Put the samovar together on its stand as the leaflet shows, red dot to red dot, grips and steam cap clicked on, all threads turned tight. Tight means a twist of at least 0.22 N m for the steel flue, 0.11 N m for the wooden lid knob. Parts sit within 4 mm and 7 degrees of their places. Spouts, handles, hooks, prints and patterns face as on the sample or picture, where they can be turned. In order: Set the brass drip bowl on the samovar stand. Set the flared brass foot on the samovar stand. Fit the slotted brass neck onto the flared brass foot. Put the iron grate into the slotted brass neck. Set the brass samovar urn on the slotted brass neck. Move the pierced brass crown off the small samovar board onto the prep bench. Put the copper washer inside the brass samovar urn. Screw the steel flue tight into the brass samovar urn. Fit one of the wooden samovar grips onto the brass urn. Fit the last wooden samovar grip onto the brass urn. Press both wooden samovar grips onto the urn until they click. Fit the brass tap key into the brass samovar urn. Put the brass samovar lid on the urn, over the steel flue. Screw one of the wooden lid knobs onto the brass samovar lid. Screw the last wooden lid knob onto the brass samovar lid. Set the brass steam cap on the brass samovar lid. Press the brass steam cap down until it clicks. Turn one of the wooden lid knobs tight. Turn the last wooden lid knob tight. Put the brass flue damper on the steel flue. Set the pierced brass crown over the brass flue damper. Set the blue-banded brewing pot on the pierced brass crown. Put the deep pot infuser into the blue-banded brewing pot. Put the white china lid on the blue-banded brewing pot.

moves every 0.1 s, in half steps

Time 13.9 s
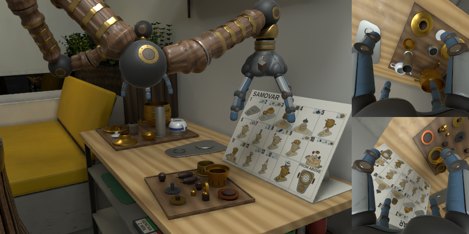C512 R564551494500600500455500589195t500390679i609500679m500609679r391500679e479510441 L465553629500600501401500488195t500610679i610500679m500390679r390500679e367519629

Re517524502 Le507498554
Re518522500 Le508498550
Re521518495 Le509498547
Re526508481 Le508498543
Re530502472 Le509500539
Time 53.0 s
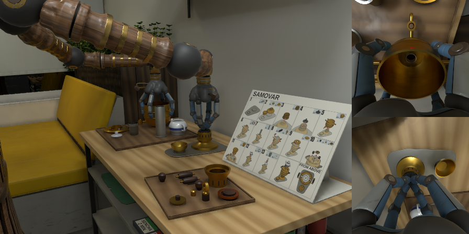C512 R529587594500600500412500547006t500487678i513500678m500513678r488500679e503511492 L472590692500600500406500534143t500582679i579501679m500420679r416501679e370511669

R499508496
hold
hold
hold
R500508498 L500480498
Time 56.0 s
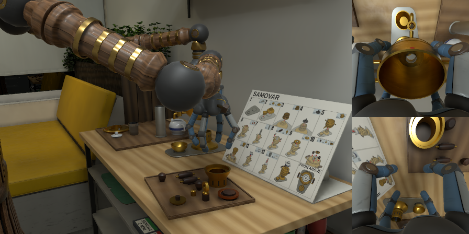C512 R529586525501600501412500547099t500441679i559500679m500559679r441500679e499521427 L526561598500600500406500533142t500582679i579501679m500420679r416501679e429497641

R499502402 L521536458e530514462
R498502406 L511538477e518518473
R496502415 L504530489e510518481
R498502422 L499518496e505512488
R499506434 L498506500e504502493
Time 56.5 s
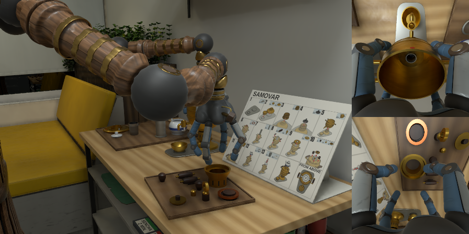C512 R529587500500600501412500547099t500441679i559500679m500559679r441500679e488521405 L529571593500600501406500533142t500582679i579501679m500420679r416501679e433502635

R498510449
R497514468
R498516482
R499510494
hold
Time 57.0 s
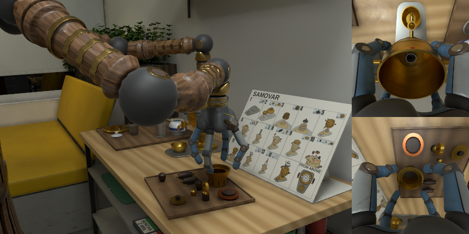C512 R529591494500600500412500547099t500441679i559500679m500559679r441500679e484522399 L529571593500600500406500533142t500582679i579501679m500420679r416501679e432502635

L496492501
hold
hold
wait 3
R497498503 L495494503
hold
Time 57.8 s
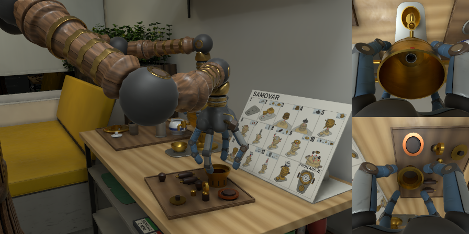C512 R529591494500600500412500547099t500441679i559500679m500559679r441500679e484522399 L528571593500600500406500533142t500582679i579501679m500420679r416501679e432502636

L495494503i465498496r541501496
hold
hold
R496508501 L498500499500498502500
R496520501 L500506498500496502500
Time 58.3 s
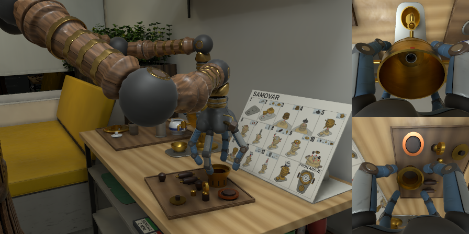C512 R529592494500600500412500547099t500441679i559500679m500559679r441500679e484523400 L528572593500600501405499532142t500582679i579501679m500420679r416502679e432502635

R498524500 L500510498
R498520500t500503500i497500500m500497500r503500500 L498508499
R498512500t500509500i492500500m500492500r509500500 L496508499
R496506501t500513500i488500500m500488500r512500500 L494506501
Rt500503500i497500500m500497500r502500500 L496502501
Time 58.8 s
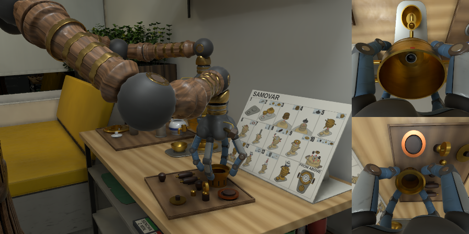C512 R529597494500600500412500547080t500451679i551500679m500551679r450500679e483525400 L529575593500600500405500531142t500582679i579501679m500420679r416502679e432504634

Rt500505498i493500498m500492498r507500498
R498498500t500511497i485500496m500485496r516500496
Rt500517495i477500493m500477493r524500493
Rt500516495i478500493m500478493r522500493
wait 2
R502484501 L496498501
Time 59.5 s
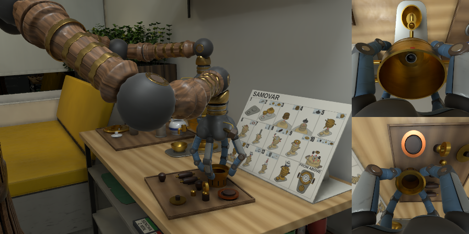C512 R529597494500600500412500547074t500453678i547500678m500547678r453500678e483525400 L529575593500600500405500531142t500582679i579501679m500420679r416502679e432504634

R507472504 L496500501t500486500i474498498m498525498r531500498
R526472512 L497500503t500495500i491499500m499509500r511500500
R543476518 L495496503t500501500i501500500m500499500r499500500
R559482525 Lt500501500i501500500m500499500r499500500
R569490529 Lt500502500i502500500m500499500r499500500
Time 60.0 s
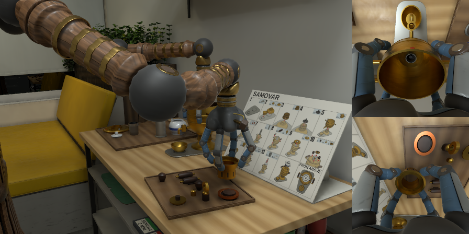C512 R537592497500600500412500547074t500453678i547500678m500547678r453500678e489521406 L528575593500600500405500531146t500584679i581501679m500418679r414501679e432504635

R562504526 Lt500502500i502500500m500499500r498500500
R550516521 L496496501t500506500i507500500m500494500r495500500
R532526513 L496484501t500510500i513499500m500487500r489499500
R516530507 L496468501i512499500r490499500
R505526503 L496448499i507499500m500493500r495499500e509474502
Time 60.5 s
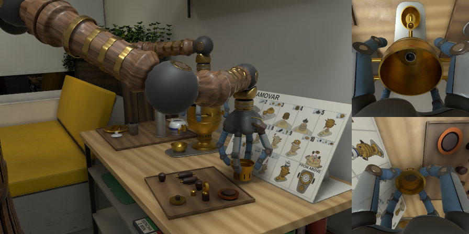C512 R551597503499600500412499547074t500453678i547500678m500547678r453500678e494521415 L528571594500600501405499531168t500594679i593501679m500406679r404501679e432503635

R499518502e502504508 L498436499500502500500r500499500e511466504
R496508501 L497436503500514500500e509464504
L497444503500528500500
L496460507500542500500
L494478510498554500500
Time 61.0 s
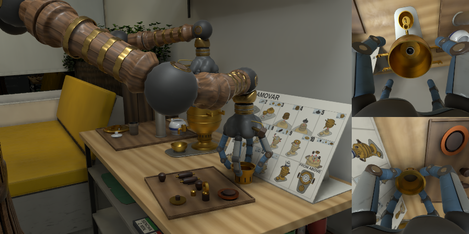C512 R552599503500600500412500547074t500454678i547500678m500547678r453500678e494521415 L528556594500600501413500550171t500595679i595500679m500404679r404500679e433494638

L493486514498558500500
L493488514500556500500e499482506
L493490512500550500500
L493492512500542500500
L490492519500530500500
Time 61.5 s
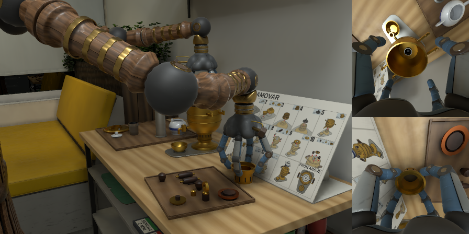C512 R552599503500600500412500547074t500453678i547500678m500547678r453500678e494521415 L527554597500600500449500586171t500595679i595500679m500404679r404500679e431491641

L489490523500518500500
Ri480501493r522499492 L492492516
hold
hold
hold
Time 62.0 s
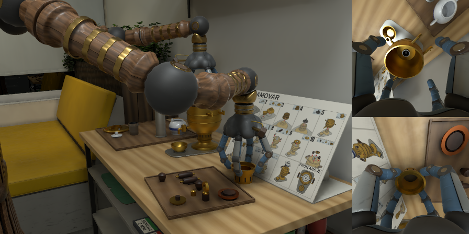C512 R552599503500600500412500547074t500454678i547500678m500547678r453500678e494521415 L526553600500600500456500590171t500595679i595500679m500404679r404500679e430490643

hold
Rt500511496i484501495m500484495r516499495
R496500501t500504499i495500499m500494499r506500499
Rt500499500i501500500m500501500r499500500
Rt500499500i501500500m500501500r499500500
Rt500498500i501500500m500502500r499500500
Rt500498500i502500500m500502500r498500500
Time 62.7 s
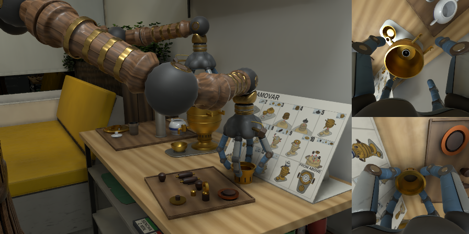C512 R552600503500600500412500547079t500451678i549500678m500550678r451500679e494521415 L526553600500600500456500590171t500595679i595500679m500404679r404500679e430490642

Rt500494500i506500500m500505500r494500500
R498494499t500491500i509500500m500508500r491500500
R498482499m500508500r492500500
R496468499
R489458490t500498500
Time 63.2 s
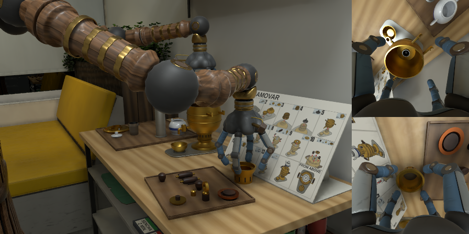C512 R551595502500600500412500547097t500442678i558500678m500559678r441500679e494520414 L526553600500600500456500590171t500595679i595500679m500404679r404500679e430490643

R481456474t500502500i498500500m500498500r503500500
R469468448t500508500i492500500m500491500r509500500
R458488426t500511500i489500500m500489500r512500500
R454500418t500511500i489500500m500489500r511500500e453504431
R454504420t500502500i497500500m500497500r504500500e452502435
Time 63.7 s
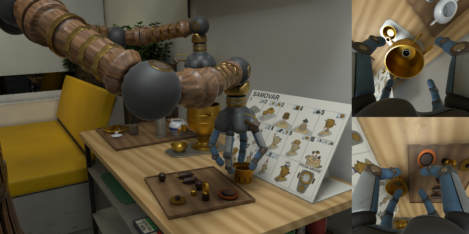C512 R542590485501600501412500547074t500453678i547500678m500547678r453500679e485519399 L526552600500600500456500590171t500595679i595500679m500404679r404500679e430490643

R458510428t500507498i490500498m500489497r511500497e454504445
R463518439t500502500i498500500m500498500r502500500
R471526455t500504499i495500499m500495499r505500499
R480530470t500499502i502500502m500502502r497500502
R488528482t500502499i496500499m500496499r504500499
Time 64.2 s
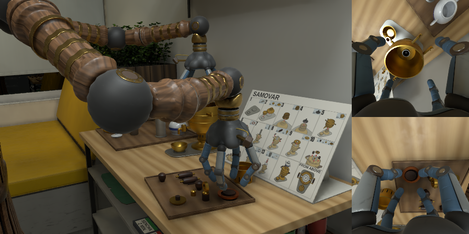C512 R534597471500600500412500547067t500456678i544500678m500543678r458500678e473522387 L526553600500600500456500590171t500595679i595500679m500404679r404500679e430490643

R492522494t500499501i502500501m500502501r497500501
R496512499
R498502500
hold
hold
hold
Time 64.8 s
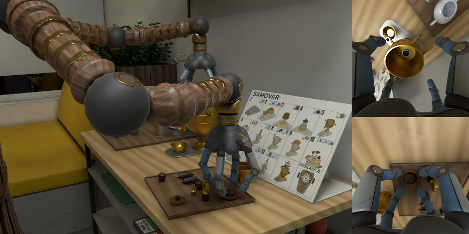C512 R534600471500600500412500547069t500455679i545500679m500544679r456500679e472523386 L526553600500600500456500590171t500595679i595500679m500404679r404500679e430490643

R498508500
R498520500
R498524500
R498520500t500503500i498500500m500498500r503500500
R499512502t500505500i496500500m500496500r505500500
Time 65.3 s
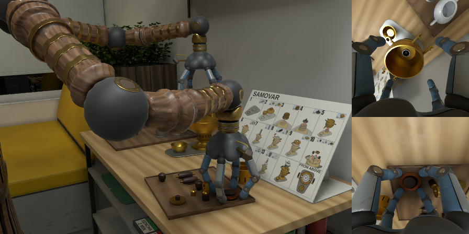C512 R534605471500600500412500547067t500457679i544500679m500544679r457500679e471525387 L526553600500600500456500590171t500595679i595500679m500404679r404500679e430490643

R498506500t500505500i496500500m500496500
Rt500505500i496500500m500496500r505500500
Ri496500500m500496500r504500500
Rt500504499i496500499m500496499r505500499
Rt500509496i488500495m500488495r512500495
Rt500514494i480500492m500480492r520500491
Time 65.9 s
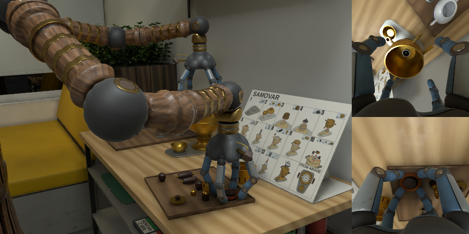C512 R534606471500600500412500547057t500462679i539500678m500539679r462500679e471526387 L526553600500600500456500590171t500595679i595500679m500404679r404500679e430490642

Rt500515493i480500491m500479491r521500490
Rt500514494r520500491
Ri481500492
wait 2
Lt500501500i503500499r498500499
Lt500504500i512500498m500496500r488500497
Lt500509500i531500491m500491500r466500490
